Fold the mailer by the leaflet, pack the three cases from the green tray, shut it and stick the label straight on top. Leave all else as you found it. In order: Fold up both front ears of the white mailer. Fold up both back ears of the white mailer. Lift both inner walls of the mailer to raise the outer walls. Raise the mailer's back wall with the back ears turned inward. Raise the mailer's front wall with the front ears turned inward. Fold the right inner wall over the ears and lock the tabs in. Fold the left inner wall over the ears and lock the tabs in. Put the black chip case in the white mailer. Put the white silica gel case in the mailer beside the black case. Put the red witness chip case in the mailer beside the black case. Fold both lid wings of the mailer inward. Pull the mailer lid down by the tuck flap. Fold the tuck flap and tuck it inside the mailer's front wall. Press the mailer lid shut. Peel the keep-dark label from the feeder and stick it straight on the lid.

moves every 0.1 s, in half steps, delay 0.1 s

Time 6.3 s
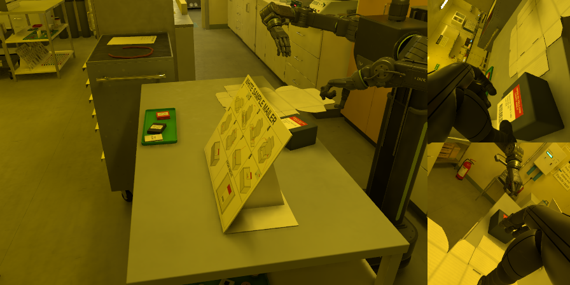C529 R575600619507597479527477406081t513490603i518589604m503590605r489590602l476588586e611579705 L596617520458591495562525425025t513486591i513435591m505463562r492466555l482468550e692587467

hold
hold
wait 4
R504498502
hold
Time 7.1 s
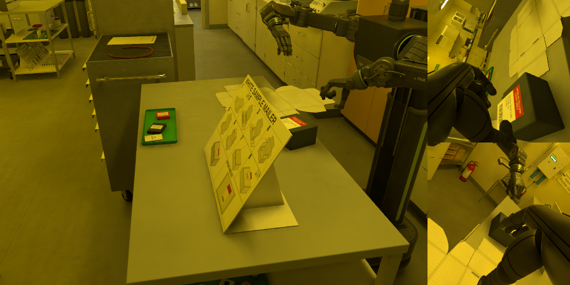C529 R575600619506597479529478407081t513490603i518589604m503590605r489590602l476588586e610578704 L596617520458591495562525425025t513486591i513435591m505463562r492466555l482468550e692587467

hold
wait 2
Rm500497500
Ri498500500m500480498r500487501l500496502
Ri496500500m501457483r500463494l502476506
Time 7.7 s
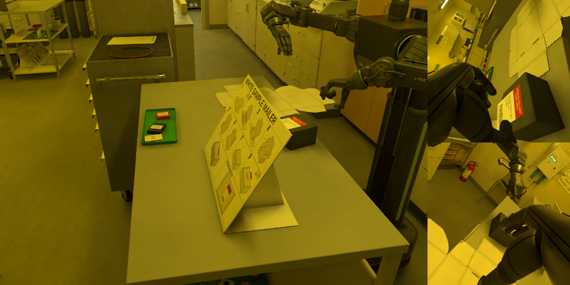C529 R575600619506597479529478407081t513490603i518589604m503588605r489590602l476588586e610578704 L596617520458591495562525425025t513486591i513435591m505463562r492466555l482468550e692587467

Ri496500500m502453463r502447471l505451493
Ri497500500m501470463r502459456l506450469
Rm501489477r502482463l504471462
Rr501497483l501494472
